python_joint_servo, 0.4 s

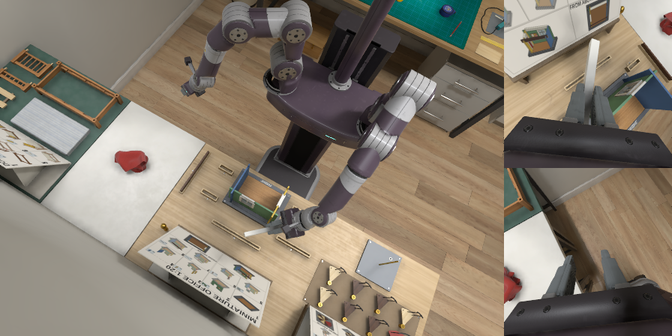R joints 58 2 79 83 -104 25 -29, 170 -537 214, -17 -51 -85, -95 32 -1, 43. L joints -4 13 96 30 66 32 83, 513 45 216, 35 -52 -78, -74 -67 12, 16. Torso joints 883. Base. Camera 785 0 1329, -37 -11 -92, -49 87 9
right.servo_j([1.014, 0.038, 1.379, 1.448, -1.807, 0.433, -0.510])
right.gripper.move(0.043)
left.servo_j([-0.074, 0.228, 1.683, 0.524, 1.160, 0.566, 1.448])
left.gripper.move(0.016)
torso.move(0.883)
base.move(0.000, 0.000, 0.000)

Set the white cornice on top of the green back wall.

right.gripper.move(0.044)
left.servo_j([-0.147, 0.254, 1.658, 0.520, 1.062, 0.657, 1.328])
left.gripper.move(0.000)
